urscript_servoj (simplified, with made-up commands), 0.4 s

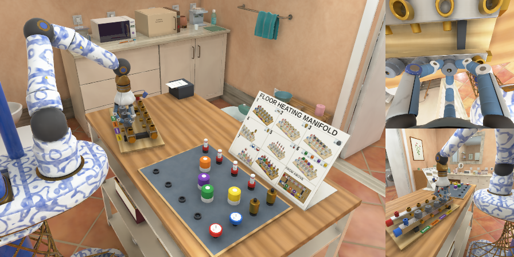R joints -82 43 -65 117 51 54 126, 399 216 104, -1 1 -100, -73 -69 0, 26, tips 0 -22 146, 18 10 146, -18 10 146. Torso joints 593. Base. Camera -25 -960 801, 47 71 -52, 83 -55 1
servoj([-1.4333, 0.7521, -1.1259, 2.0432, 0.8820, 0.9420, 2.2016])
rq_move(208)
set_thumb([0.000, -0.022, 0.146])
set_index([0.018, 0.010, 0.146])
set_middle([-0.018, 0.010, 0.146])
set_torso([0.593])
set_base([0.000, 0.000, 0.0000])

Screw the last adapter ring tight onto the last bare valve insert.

servoj([-1.4910, 0.8731, -1.2389, 2.0447, 1.0133, 1.0376, 2.8120])
rq_move(235)
set_thumb([0.000, -0.006, 0.139])
set_index([-0.001, 0.000, 0.135])
set_middle([-0.001, -0.002, 0.136])
set_base([0.000, 0.000, -0.0004])
